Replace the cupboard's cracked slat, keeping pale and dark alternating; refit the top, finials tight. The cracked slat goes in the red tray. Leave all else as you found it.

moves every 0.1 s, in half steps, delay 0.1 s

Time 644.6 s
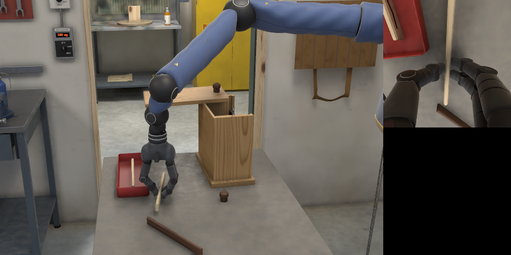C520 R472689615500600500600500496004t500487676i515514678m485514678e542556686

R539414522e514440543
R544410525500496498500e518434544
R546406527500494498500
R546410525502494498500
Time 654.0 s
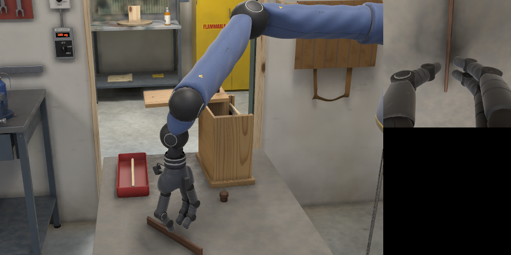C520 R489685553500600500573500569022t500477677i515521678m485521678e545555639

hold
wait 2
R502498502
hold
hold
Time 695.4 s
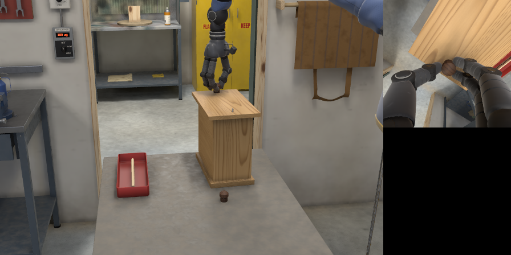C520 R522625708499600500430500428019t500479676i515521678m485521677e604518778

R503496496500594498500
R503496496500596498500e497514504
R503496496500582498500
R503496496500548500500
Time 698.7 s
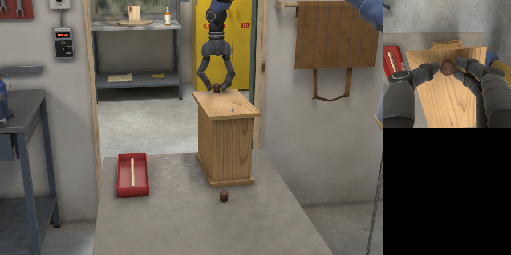C520 R521625707500600500599500516029t500474677i515525678m485525678e604503770

R505496497500406502500
R503496494500406502500
R503496496500404502500e500482488
R503496496500406502500
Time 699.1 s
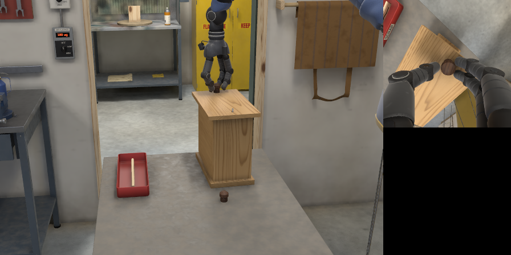C520 R521625707500600500564500577029t500474677i515525678m485525678e605499768

R505496497500438502500
R503496496500476502500
R502498498
hold
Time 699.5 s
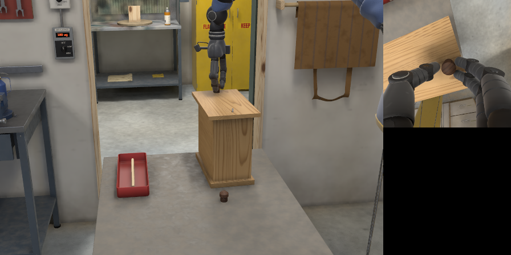C520 R521625707500600500522500598029t500474677i515525678m485525678e605495766

Rt500503500i500498500m500497500
Rt500506500i500495500m500495500
R503496496500502500500m500495500e495516507
R502496498500504500500t500506500i500495500m500495500e494518509
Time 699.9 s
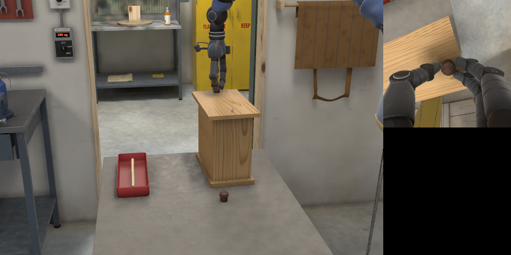C520 R521625707500600500522500598024t500476677i515523678m485523678e605496766

R502498498500506500500t500502499i500498499m500499499e495512505
R502498498500512500500t500506497i500496498m500497498
R502498498500522500500t500508497i500495498m500495498
R500498498500550498500
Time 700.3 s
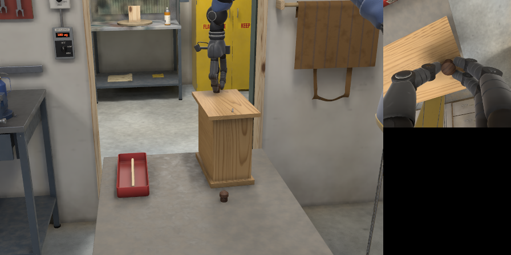C520 R521625707500600500527500596021t500478677i515522678m485521678e605497767

R500496498500578498500m500496499
R500496498500590498500t500508497i500494498m500496499e496522511
R502498500500594498500t500509497i500493498m500495499
R502498500502594498500t500510496m500494498e494522509
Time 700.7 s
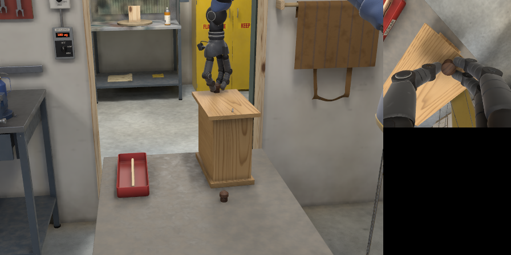C520 R521625707500600500565500576020t500479677i515522678m485520678e605501769

R502498500502596498500
R502496498500596498500i500493498e496522511
R504496501500596498500
R504498501500592498500e496520509
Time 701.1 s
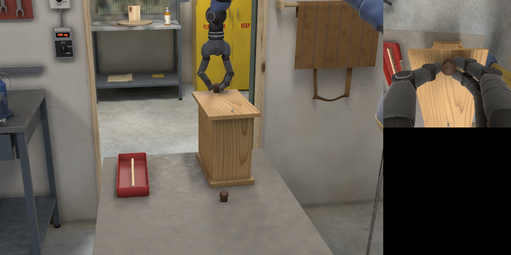C520 R520625707500600500600500503019t500479676i515521678m485520678e604505772

R506496499500592498500
R506496499502596498500
R506498499500594498500e497520507
R506498499500594498500
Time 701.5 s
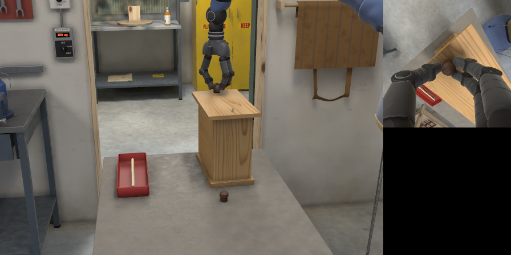C520 R520625708499600500577500437019t500479676i515521678m485520678e604510774

R507496497500594498500e497518506
R507498497500596498500
R507498497500596498500e495518505
R507498497501594496500
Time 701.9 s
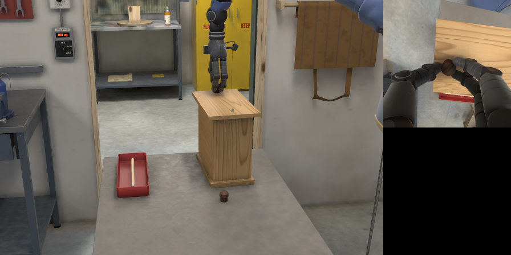C520 R521625708499600500515500401019t500479676i515521678m485520678e604513776

R505498495500594498500
R505496495500592498500e499518508
R505496495500594498500
R505498495500594498500e497512504
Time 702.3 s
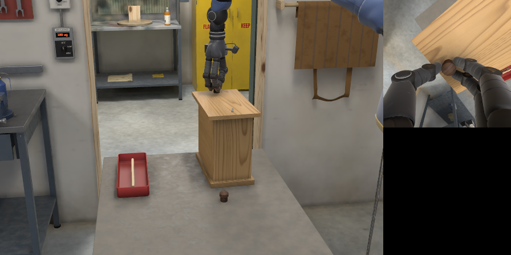C520 R521625708500600500445500416019t500479676i515521678m485520677e604516778

R505498495500594498500
R503498494500594498500
R503498494500594498500e497516506
R503498494500594498500
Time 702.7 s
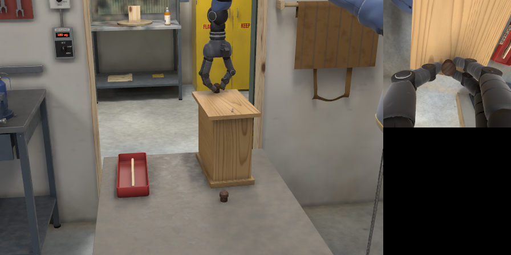C520 R522625708500600500404500473019t500479676i515521678m485520677e604519779

R503498496500568498500
R503496496500530498500
hold
R502498498500500500500t500508498i500494498m500496499
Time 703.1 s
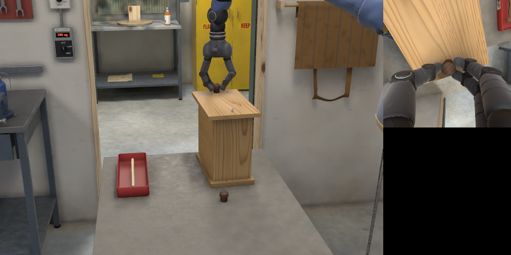C520 R522625707500600500403500523019t500479676i515521678m485520677e603521779

Rt500506498i500495498m500497499
R503498496500498500500t500503499i500498499m500499500e500494498
R503498496500496500500t500500499i500499500m500499500e501486494
R503498496500490500500t500499500i500501500m500501500e503480493
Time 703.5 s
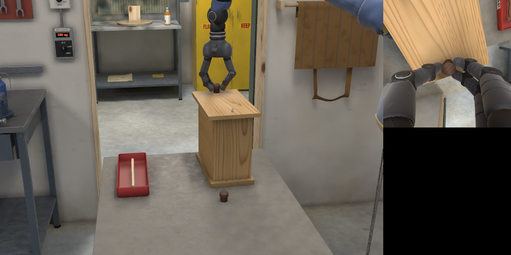C520 R522625707500600500403500523019t500479677i515521678m485520677e603520779

R501496496500480500500t500497500i500503500m500503500e501480492
R502496498500456502500m500503500
R502498498500428502500e502492498
R502498500500412502500
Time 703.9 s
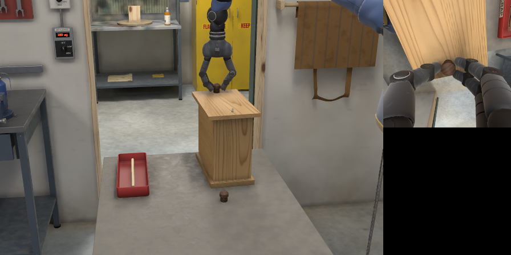C520 R522625707500600500400500503025t500476677i515524678m485523678e604516777

R500496498500404502500e499490494
R500496498500404502500t500499500
R500496498500404502500m500501500e501488494
R502496498500408502500t500499500
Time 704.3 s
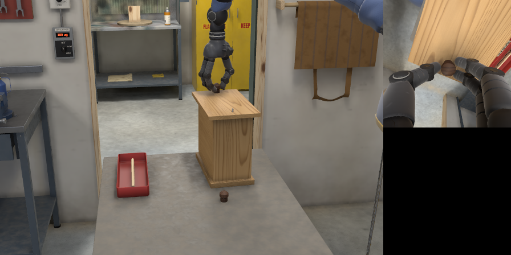C520 R521625708500600500422500437027t500475677i515525678m485524678e604513776

R502496498500410502500t500499500
R500496498500412502500
R500498498500412502500
R501498496500408502500
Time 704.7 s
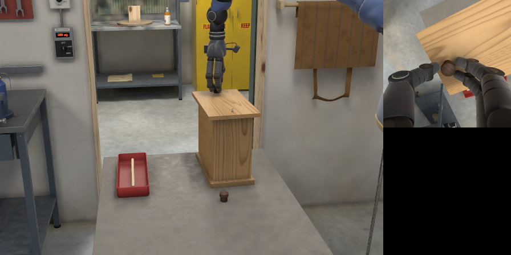C520 R521625708500600500481500402028t500474677i515525678m485525678e605511775

R501496496502406502500e496490491
R501496496502404502500
R501496496500404502500e500486492
R501498496500406502500
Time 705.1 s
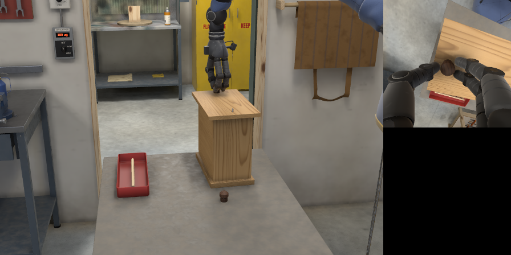C520 R521625708500600500550500413028t500474677i515525678m485525678e604508773

R501496496500406502500e501486492
R503496496500406502500
R501496494500404502500e500484490
R503498496500406502500
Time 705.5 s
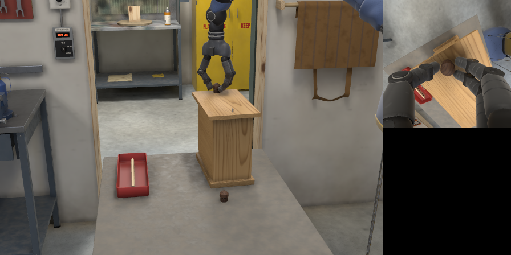C520 R521625708500600500595500469028t500474677i515525678m485525678e604504771

R501496496500406502500e500484490
R503496496500404502500
R503496494500404502500e500482488
R503496496500406502500
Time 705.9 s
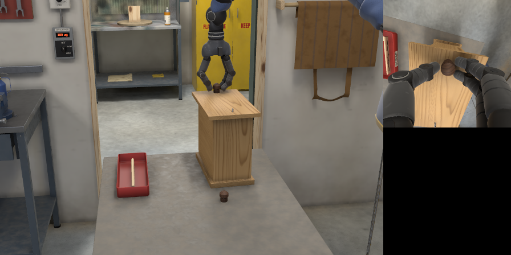C520 R521625707500600500592500540028t500474677i515525678m485525678e605500768

R503496496500404502500e500484488
R505498497500406502500
R503496496500418502500e500484490
R503496496500454502500
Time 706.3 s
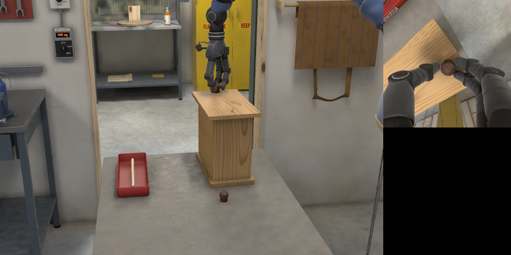C520 R521625707500600500542500591028t500474677i515525678m485525678e605495765

R503496496500486500500
hold
R502498498500500500500
hold
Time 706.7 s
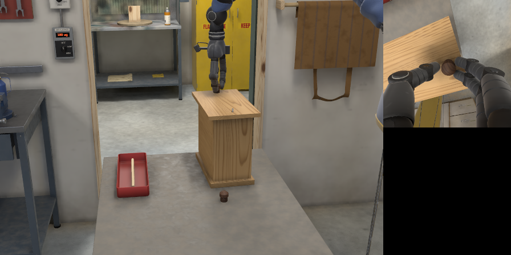C520 R521625707500600500522500598028t500474677i515525678m485525678e605493764

Rt500505500i500495500m500496500
R503496496500502500500e498516510
R503496496500504500500t500505500i500495500m500496500e497524516
R502498498500504500500t500501500i500500499m500496500e497526518
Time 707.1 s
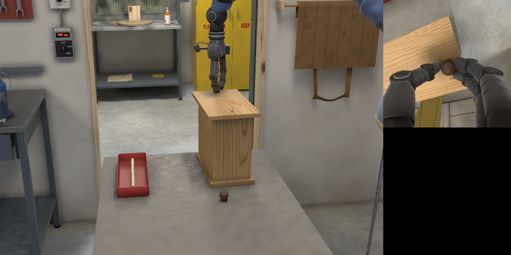C520 R521625707500600500522500598023t500477677i515522678m485522678e605494765

R502498498500508500500t500506498i500495498m500496499e495528517
R503498496500516500500t500515494i500488496m500490497e494538521
R500498498500532500500t500521491i500484495m500487495e494544523
R500496498500562498500t500517493i500486496m500489496
